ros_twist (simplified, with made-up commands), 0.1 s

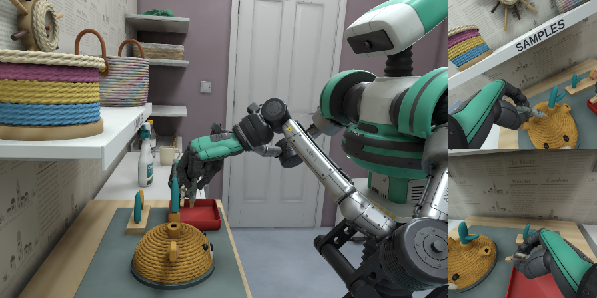R 553 -114 122, 9 62 -78, 99 -14 0, 7, tips 15 33 124, 24 54 125, 6 55 125, -10 41 57, -22 40 52. L 531 110 226, 28 -21 -94, -96 -6 -28, 8, tips 15 -33 124, 24 -55 125, 7 -57 125, -10 -41 57, -22 -41 52. Base. Camera 560 782 443, -13 -97 -21, -99 12 5

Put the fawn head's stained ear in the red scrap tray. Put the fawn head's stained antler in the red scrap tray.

right_twist: {linear: {x: -0.027, y: -0.090, z: -0.111}, angular: {x: 0.01, y: 0.02, z: -0.19}}
right_gripper: {position: 0.000}
right_thumb: {thumb_x: 0.000, thumb_y: 0.000, thumb_z: 0.000}
right_index: {index_x: 0.000, index_y: 0.000, index_z: 0.000}
right_middle: {middle_x: 0.000, middle_y: 0.000, middle_z: 0.000}
right_ring: {ring_x: 0.005, ring_y: 0.013, ring_z: -0.010}
right_little: {little_x: 0.000, little_y: 0.000, little_z: 0.000}
left_twist: {linear: {x: -0.095, y: -0.212, z: -0.060}, angular: {x: -0.48, y: 0.01, z: 0.02}}
left_gripper: {position: 0.000}
left_thumb: {thumb_x: 0.000, thumb_y: 0.000, thumb_z: 0.000}
left_index: {index_x: 0.000, index_y: 0.000, index_z: 0.000}
left_middle: {middle_x: 0.000, middle_y: 0.000, middle_z: 0.000}
left_ring: {ring_x: 0.000, ring_y: 0.000, ring_z: 0.000}
left_little: {little_x: 0.000, little_y: 0.000, little_z: 0.000}
cmd_vel: {linear: {x: 0.000, y: 0.000}, angular: {z: 0.00}}
